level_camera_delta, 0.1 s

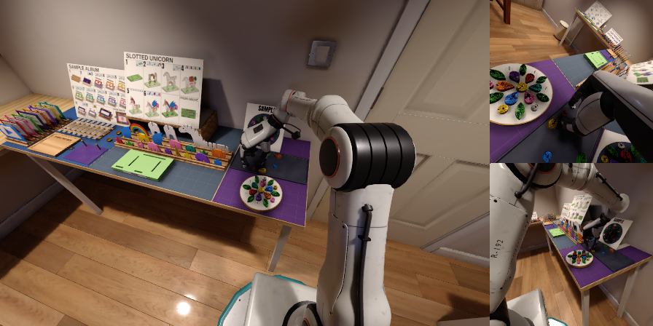R 39 565 556, 0 100 0, -99 0 -14, 18, tips 21 39 177, 21 95 179, 8 61 105, -14 57 94, -30 56 85. Camera 611, 0 71 70, 100 0 0

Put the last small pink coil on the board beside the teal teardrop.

R499506500500499500497t500502499i500496499m500500500r500500499l500500500
